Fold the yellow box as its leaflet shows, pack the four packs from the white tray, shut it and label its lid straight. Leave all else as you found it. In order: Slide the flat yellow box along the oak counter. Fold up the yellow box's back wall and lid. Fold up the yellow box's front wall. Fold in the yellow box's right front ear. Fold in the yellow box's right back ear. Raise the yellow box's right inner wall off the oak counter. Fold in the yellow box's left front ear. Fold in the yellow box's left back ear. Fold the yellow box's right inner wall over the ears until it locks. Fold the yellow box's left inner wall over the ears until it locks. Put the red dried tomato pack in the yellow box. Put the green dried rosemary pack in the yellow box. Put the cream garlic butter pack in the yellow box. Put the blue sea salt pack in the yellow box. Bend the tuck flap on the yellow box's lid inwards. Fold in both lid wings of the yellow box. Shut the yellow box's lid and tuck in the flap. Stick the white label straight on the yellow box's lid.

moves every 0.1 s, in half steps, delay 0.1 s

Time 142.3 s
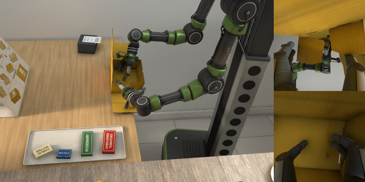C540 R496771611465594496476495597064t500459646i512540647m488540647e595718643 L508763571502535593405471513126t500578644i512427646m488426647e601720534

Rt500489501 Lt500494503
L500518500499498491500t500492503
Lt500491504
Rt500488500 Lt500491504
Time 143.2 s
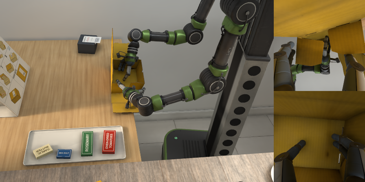C540 R496771611465594496476495597072t500453646i512540647m488544647e596718643 L508763571499535594406468511126t500577645i512427646m488426647e604720535

R506438491496508516500t500531495i500481497m500477497
R510430487492512527500t500537491i500476495m500472495
R512430481489516539500t500493501i500509501m500506501
R508430475487518544500t500479504i500519503m500516502
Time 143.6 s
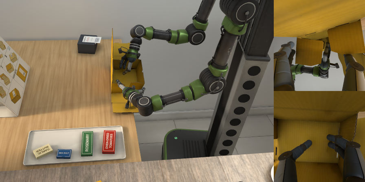C540 R497762610459591496480495598030t500478642i512524644m488526645e601719644 L508763571499535594406468511126t500576645i512427646m488426647e604720535

R500428468486516546500t500469504i500528503m500526502
R488426459488512547500t500480501i500519500m500519500
R476424452492508546500t500488500 Lt500490504
R464426445495504545500
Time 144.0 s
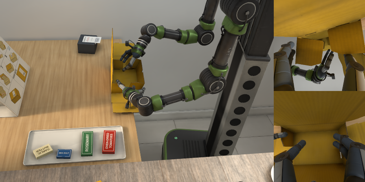C540 R497749604435576495491499600079t500451646i512548647m488547647e613720646 L508763571499535594406468511126t500576645i512427646m488426647e604720535

R455424441496502543500
R450436448496500537500
R445452459497500529500
R442476473498500516500 L504518501t500490504
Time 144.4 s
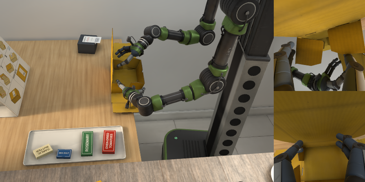C540 R489735595418556495493500600089t500446646i512552646m488553647e613720645 L508763571499535594406468511126t500575645i512427646m488426647e604720535

R438492484499500508500
R445502493
R458502498
R490498503
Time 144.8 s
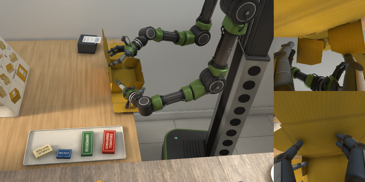C540 R479732591414550494493500600090t500446646i512553646m488553647e605719642 L508763571499535594406468511126t500576645i512427646m488426647e604720535

R536494508 Lt500489504
R568494525t500491500i500508500m500509500
R578500546501500498500t500488499i500510500m500510500
R571504571t500491500i500509500
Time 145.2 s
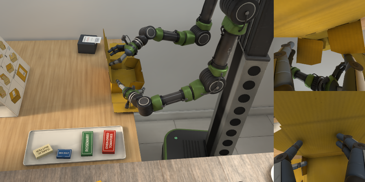C540 R482731592414550494493500600094t500443646i512555646m488555647e608720644 L507763571499535594406468511126t500575646i512427646m488426647e604720535

R564510588500498496500t500497500
R560512597500498496500
R559512601500498494500t500501500
R559512601
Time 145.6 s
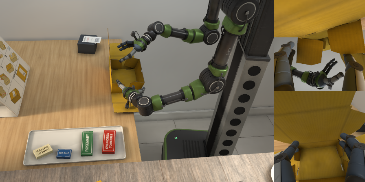C540 R495732606415552493492500600111t500435645i512563647m488562647e623720648 L507763571499535594406468511126t500575646i512427646m488426647e604720535

R559514601502500494500
R559514601502500494500
R559514601500500494500
R558514603
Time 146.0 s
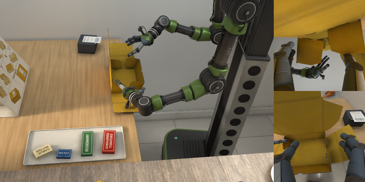C540 R505735624416554493491500600110t500436646i512563647m488562647e635718647 L508763571498535594406468510126t500575646i512427646m488426647e604720535

R556516602501500496500
R553518601503498499500
R546524596505496504500
R536534594506496511500
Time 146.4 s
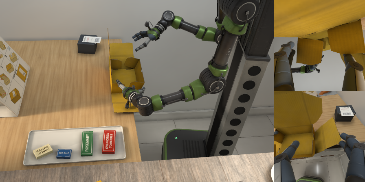C540 R516737643417556492490500600110t500436645i512563647m488562647e641717639 L508763571498535594406468510126t500575646i512427646m488426647e604720535

R527544590510494519500
R515554588513494527500
R505562584516492534500 Lt500490503
R499568579517490539500
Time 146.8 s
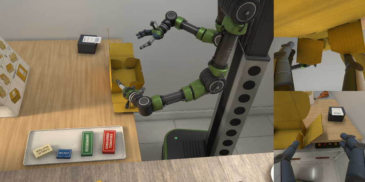C540 R521744659412547491486494599110t500436645i512563647m488562647e638716631 L508763571499535594406468511126t500575646i512427646m488426647e604720535

R497572578517488543500
R496558563516492536500
R499534536511496522500
R499512513 Lt500491504
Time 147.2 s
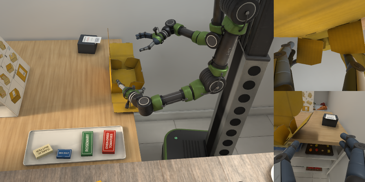C540 R521754671405528489483482597110t500436645i512563647m488562647e628719634 L508763572499535594406468511126t500575645i512427646m488426647e604720535

hold
hold
hold
hold
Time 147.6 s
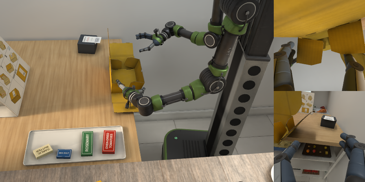C540 R521756674403522488483478596110t500436645i512563647m488562647e627719635 L508763571499535594406468511126t500576645i512427646m488426647e604720535

hold
R496502499 Lt500489504
hold
hold
hold
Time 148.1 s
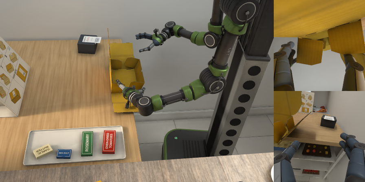C540 R521757674403522489484478596110t500436645i512563647m488562647e627719635 L508763572498535594406468511126t500575645i512427646m488426647e604720535

R466500499500498500500
R431500501500496500500
R406500499500494500500
R401504500
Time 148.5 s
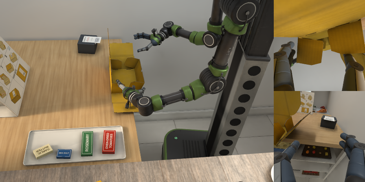C540 R516757674403522488483478596110t500436645i512563647m488562647e625719638 L508763571499535594406468511126t500575645i512427646m488426647e604720535

R403508500500496500500
R403510500
R404508498498496499500
R405504495499496497500
